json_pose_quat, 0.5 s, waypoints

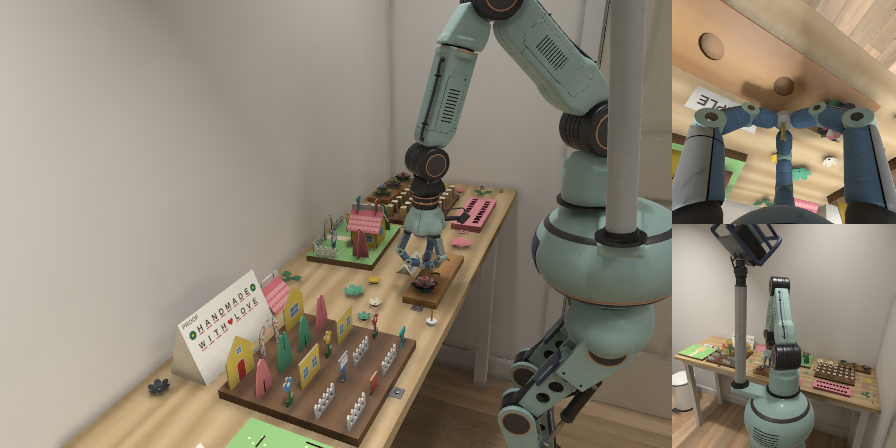R 297 220 44, 1 0 -100, 1 100 0, 16, tips 0 -16 132, 14 8 132, -14 8 132. Base. Camera -26 1256 616, 43 -81 -39, -89 -45 -5
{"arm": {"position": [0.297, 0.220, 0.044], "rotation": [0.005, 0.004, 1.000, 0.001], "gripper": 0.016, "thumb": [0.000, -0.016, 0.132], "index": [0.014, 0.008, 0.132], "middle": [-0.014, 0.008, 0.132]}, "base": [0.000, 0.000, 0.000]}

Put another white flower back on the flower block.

{"arm": {"position": [0.275, 0.207, 0.034], "gripper": 0.001, "thumb": [0.000, -0.014, 0.132], "index": [0.011, 0.007, 0.131], "middle": [-0.011, 0.005, 0.130]}}
